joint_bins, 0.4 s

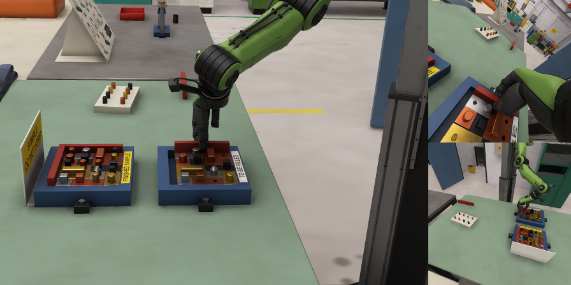R joints 27 28 45 -104 136, 396 -492 57, 1 0 -100, -91 -41 0, 8, tips 15 34 124, 24 57 125, 7 58 125, -10 43 55. Torso joints 932. Base. Camera 1509 -101 558, -87 -29 -39, -33 94 4

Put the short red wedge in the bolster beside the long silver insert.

128 127 128 129 129 0 128 128 129 128 128 128 128 127 127 128 128 128 128 128 128 128
